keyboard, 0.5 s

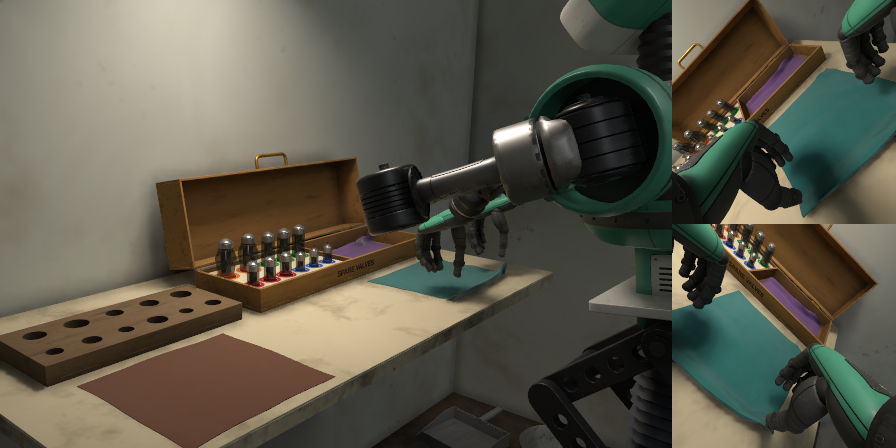R 349 371 1472, -1 100 -2, -89 0 46, 37, tips 13 4 125, 21 56 126, 4 56 126, -13 57 122, -28 58 109. L 229 370 1321, 0 100 0, 65 1 -76, 37, tips 13 -4 124, 21 -56 125, 4 -56 125, -12 -56 122, -27 -58 109. Base. Camera 1209, 0 21 98, 100 -2 0

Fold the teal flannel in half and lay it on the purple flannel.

R> a23 f18 w16 i1 e3 j1 L> a23 f18 w17 i1 q3 j1
